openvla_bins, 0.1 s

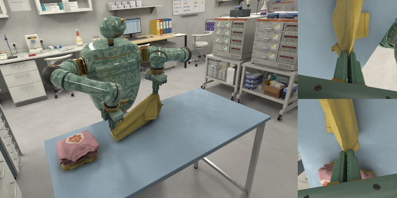R -173 126 919, -11 73 67, 68 55 -49, 3. L 36 -41 1073, -4 81 59, -69 -45 57, 4. Base. Camera 606, -7 -90 -43

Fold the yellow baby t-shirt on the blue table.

128 128 128 129 127 128 2 128 128 128 128 128 128 1 128 128 128
